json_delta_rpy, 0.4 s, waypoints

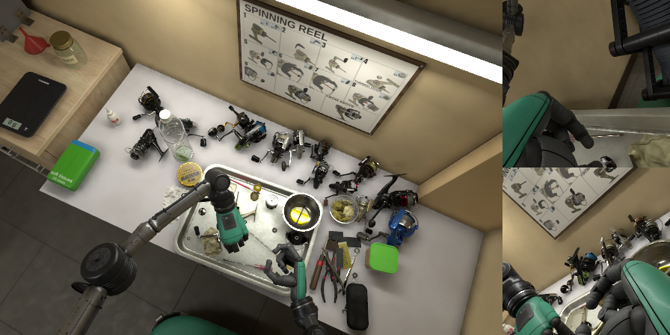R 508 -90 147, 21 97 -14, 98 -21 1, 9, tips 18 30 106, 18 64 107, 6 44 75, -10 40 66, -21 39 60. L 509 27 57, -18 -12 -98, 76 61 -21, 7, tips 15 -31 125, 16 -61 125, 6 -44 75, -10 -40 66, -22 -39 59. Base. Camera 399 -78 1039, 34 12 -93, 35 -94 0

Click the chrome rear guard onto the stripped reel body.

{"right": {"thumb": {"thumb_x": 0.3, "thumb_y": -0.3, "thumb_z": -0.2}, "index": {"index_x": -0.1, "index_y": 0.2, "index_z": 0.1}, "middle": {"middle_x": -0.1, "middle_y": 0.3, "middle_z": -0.2}, "ring": {"ring_x": -0.1, "ring_y": 0.4, "ring_z": -0.1}, "little": {"little_x": 0.3, "little_y": 0.0, "little_z": 0.1}}, "left": {"position": {"x": -2.6, "y": 3.7, "z": -11.2}, "rotation": {"roll": -4.8, "pitch": -4.6, "yaw": 1.7}, "thumb": {"thumb_x": -0.2, "thumb_y": -0.4, "thumb_z": -0.4}, "index": {"index_x": -0.8, "index_y": -0.7, "index_z": 0.2}, "middle": {"middle_x": -0.1, "middle_y": 0.2, "middle_z": -0.1}, "ring": {"ring_x": 0.0, "ring_y": -0.2, "ring_z": -0.4}, "little": {"little_x": 0.0, "little_y": -0.3, "little_z": -0.3}}}
